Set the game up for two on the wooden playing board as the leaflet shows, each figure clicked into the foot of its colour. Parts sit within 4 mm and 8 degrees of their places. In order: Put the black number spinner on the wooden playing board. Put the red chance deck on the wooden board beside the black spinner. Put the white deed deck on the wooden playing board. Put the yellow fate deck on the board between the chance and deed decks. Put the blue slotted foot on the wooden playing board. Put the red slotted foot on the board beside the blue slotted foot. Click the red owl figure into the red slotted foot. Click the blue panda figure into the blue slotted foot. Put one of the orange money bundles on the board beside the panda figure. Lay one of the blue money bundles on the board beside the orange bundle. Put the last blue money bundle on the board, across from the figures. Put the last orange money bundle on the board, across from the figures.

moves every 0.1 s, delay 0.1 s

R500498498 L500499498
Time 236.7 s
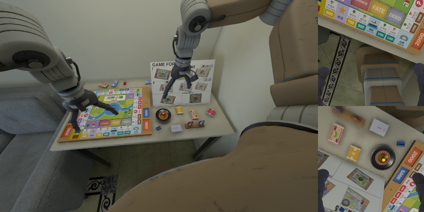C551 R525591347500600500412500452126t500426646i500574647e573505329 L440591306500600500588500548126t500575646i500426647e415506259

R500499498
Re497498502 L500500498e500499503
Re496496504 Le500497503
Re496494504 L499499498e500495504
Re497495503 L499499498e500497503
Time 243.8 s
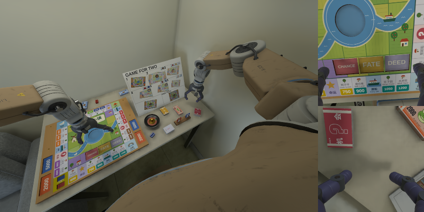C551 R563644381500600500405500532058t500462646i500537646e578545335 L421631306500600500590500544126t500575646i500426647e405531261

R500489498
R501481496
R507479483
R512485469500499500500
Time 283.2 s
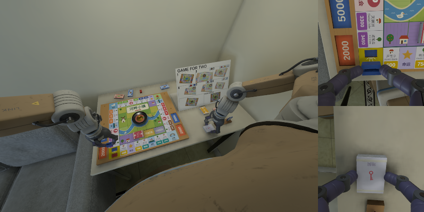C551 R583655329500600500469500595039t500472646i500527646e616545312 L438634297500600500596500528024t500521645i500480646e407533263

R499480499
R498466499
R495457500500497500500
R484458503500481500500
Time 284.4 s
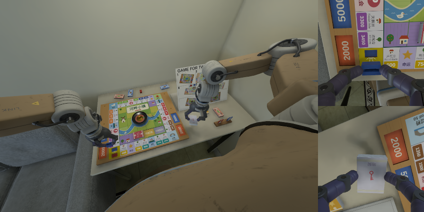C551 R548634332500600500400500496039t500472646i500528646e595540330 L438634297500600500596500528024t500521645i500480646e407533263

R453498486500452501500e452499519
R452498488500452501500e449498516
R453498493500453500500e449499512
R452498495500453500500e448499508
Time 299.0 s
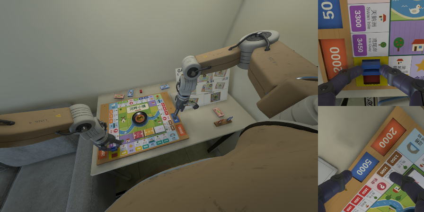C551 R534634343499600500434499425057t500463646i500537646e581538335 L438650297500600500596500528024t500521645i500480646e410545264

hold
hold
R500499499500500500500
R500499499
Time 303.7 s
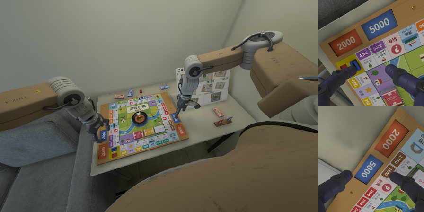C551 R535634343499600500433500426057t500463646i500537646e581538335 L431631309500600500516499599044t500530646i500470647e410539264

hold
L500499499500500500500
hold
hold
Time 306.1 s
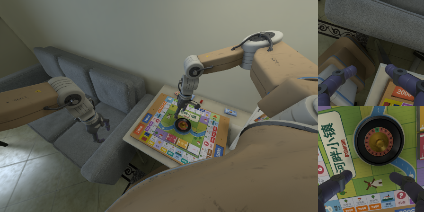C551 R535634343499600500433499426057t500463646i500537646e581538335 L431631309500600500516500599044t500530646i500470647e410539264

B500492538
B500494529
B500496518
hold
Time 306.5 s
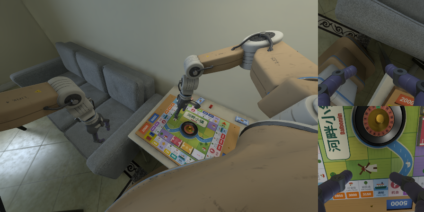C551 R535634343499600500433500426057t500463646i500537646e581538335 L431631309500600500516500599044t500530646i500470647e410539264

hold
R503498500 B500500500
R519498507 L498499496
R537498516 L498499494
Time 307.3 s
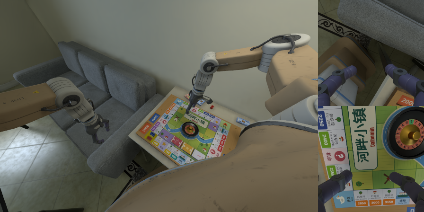C551 R558634353499600500433499425057t500463646i500537646e598538328 L431631308500600500516500599044t500530646i500470647e409539264

R548498521
R548498520
R547498520e509498494
R548498520e505498497
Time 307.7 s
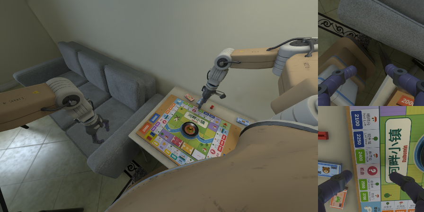C551 R578634362499600499433499426057t500463646i500537646e605538323 L430631308500600500516500599044t500530646i500470647e408539264

R548499521501501499500e501501501
R546503519e496504503
R539516516 L499498498
R529527512
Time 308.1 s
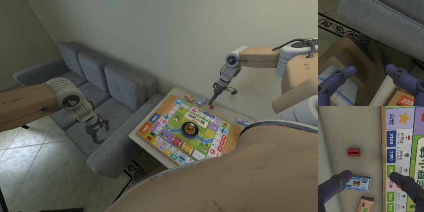C551 R597637371499600499433499426057t500463646i500537646e604540323 L430631308500600500516500599044t500530646i500470647e408539264

R516529506
R506523501
R500513498
hold
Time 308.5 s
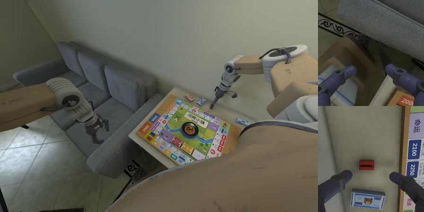C551 R601647372499600500433499426057t500463646i500537646e600545326 L430631308500600500516500599044t500530646i500470647e408539263

hold
hold
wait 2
R499497498 L500499498
hold
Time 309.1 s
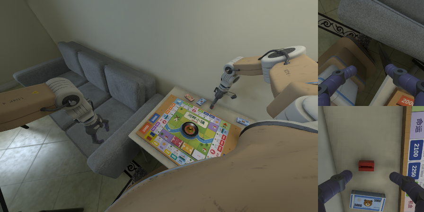C551 R601647372500600500433500426057t500463646i500537646e600545326 L430631308500600500516500599044t500530646i500470647e408539264

hold
R499498498
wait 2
R501508499500499500500t500502500i500497500
R502518499t500506499i500492499
R501520499500499500500t500502500i500498500
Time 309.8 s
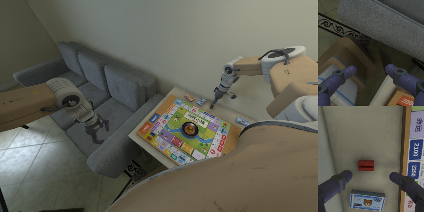C551 R601650373500600500433500426055t500464646i500535646e598548327 L430631308500600500516500599044t500530646i500470647e408539264

R500515498t500506499i500492499
R499507498t500500501i500501501
R500501498
hold
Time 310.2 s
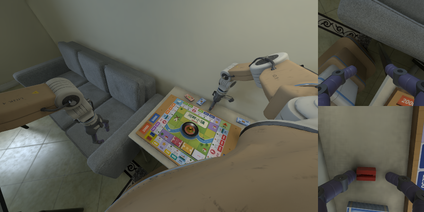C551 R601656373499600500434499425048t500467646i500531647e596551327 L430631308500600500516500599044t500530646i500470647e408539264

hold
Rt500505500i500495500
hold
Rt500506500i500494500
Rt500506500i500494500
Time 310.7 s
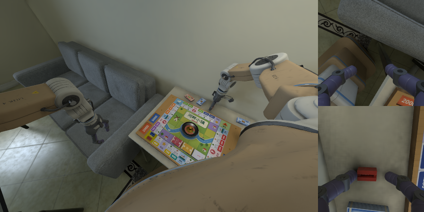C551 R601656373499600500434499425039t500472646i500528647e596551327 L430631308500600500516500599044t500530646i500470647e408539264

Rt500506500i500494500
Rt500506500i500494500
Rt500506500i500494500
Rt500503500i500498500
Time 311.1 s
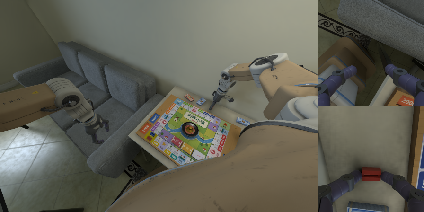C551 R601656373499600500434499425027t500479647i500522647e596551327 L430631308500600500516500599044t500530646i500470647e408539264

Rt500504498i500493497
Rt500508497i500487495
R499497498t500511495i500482493
R499489498i500484495
R499478498t500511496i500484495
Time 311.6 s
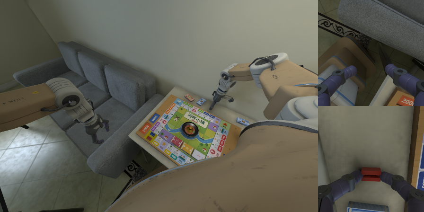C551 R601655373499600500434499425025t500479646i500521646e597550327 L430631308500600500516500599044t500530646i500470647e408539264

R497463497
R493452495500498500500i500483494
R481455488500492500500
R468467480499486500500
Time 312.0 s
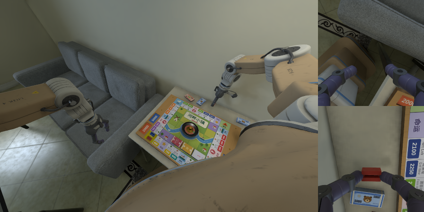C551 R599640372499600501435500424025t500480645i500521646e605540323 L430631308500600500516500599044t500530646i500470647e408539264

R458481475499482500500
R452491473499480500500
R450497472499480500500
R451498473499481500500
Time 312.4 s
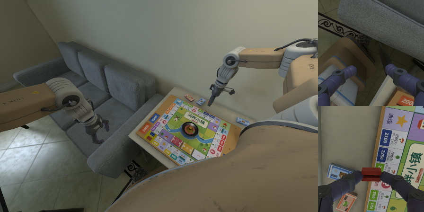C551 R582634363500600500457500410025t500480645i500521646e606538322 L430631308500600500516500599044t500530646i500470647e408539264

R451499472500481500500
R450499472500481501500
R451498473499481501500
R450498472499481501500e471497517
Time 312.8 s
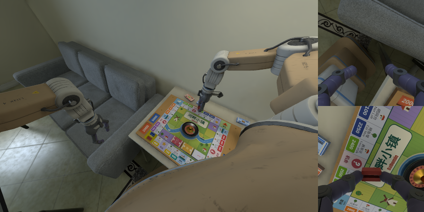C551 R561634352500600500483500402025t500480645i500521646e599538327 L430631308500600500516500599044t500530646i500470647e408539264

R451498473499481500500
R452498473500481500500
R451499472500481501500
R450498472500481501500
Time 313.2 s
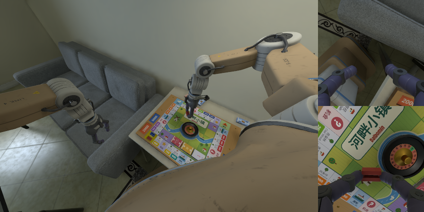C551 R541634341500600500510500401025t500480645i500521646e585538334 L430632308500600500516500599044t500530646i500470647e409539264

R451498473499481500500
R451498473499481500500e447500509
R451499473500481501500e446499505
R451498472500481501500
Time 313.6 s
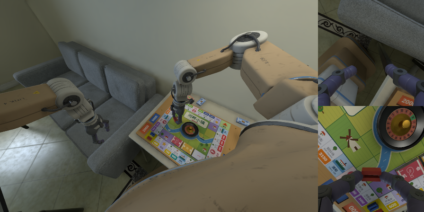C551 R521633331500600499537499407025t500480645i500521646e564538338 L431631308500600500516500599044t500530646i500470647e409539264

R451498473500481501500
R452499473500481500500
R451501473500481500500
R454507474500481500500
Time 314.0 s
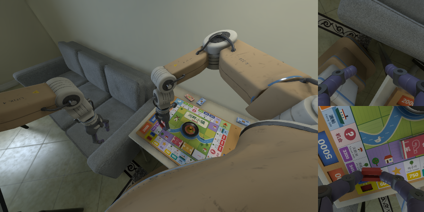C551 R501634320500600499561499421025t500480645i500521646e542539335 L431631308500600500516500599044t500530646i500470647e409539264

R464522479500481501500
R475535485500482501500
R488535492500489501500
R496526497
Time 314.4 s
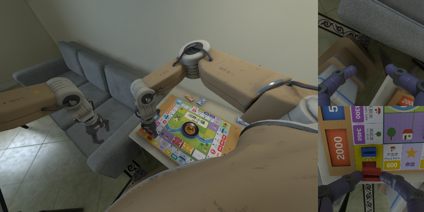C551 R487644313501600499579499439025t500480645i500521646e529547329 L431631308500600500516500599044t500530646i500470647e409539264

R501513500501499501500
hold
hold
hold
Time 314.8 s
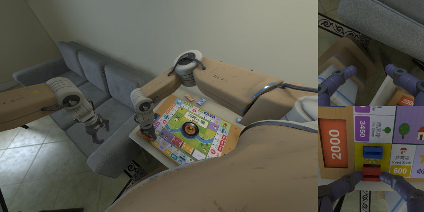C551 R487649313500600500580500440025t500480645i500521646e528550329 L431631308500600500516500599044t500530646i500470647e409539264

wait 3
R501499500
hold
R501499499
hold
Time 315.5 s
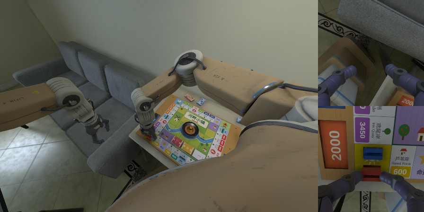C551 R487650313500600500580500440025t500480645i500521646e529550329 L431631308500600500516500599044t500530646i500470647e409539264

hold
R501500499500501500500
R501502499
R501503499
R501504499
R501504499
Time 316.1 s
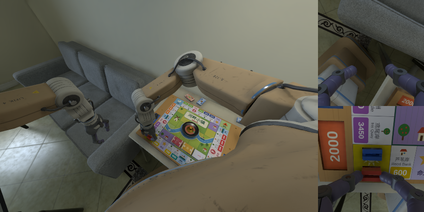C551 R487651313500600500580500439025t500480645i500521646e529551329 L431631308500600500516500599044t500530646i500470647e409539264

R500503499
hold
hold
hold
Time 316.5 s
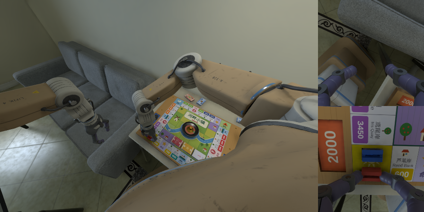C551 R487652313500600499580500439025t500480645i500521646e528552328 L431631308500600500516500599044t500530646i500470647e409539264

R501498499
R501497499
R500497498
R499498497
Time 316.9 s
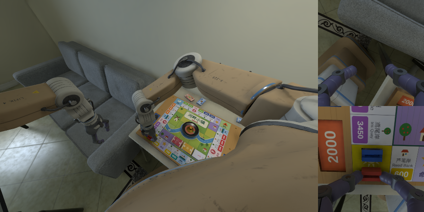C551 R487652313500600500580500439025t500480645i500521646e529551329 L431631308500600500516500599044t500530646i500470647e409539264

hold
hold
R500500499
hold
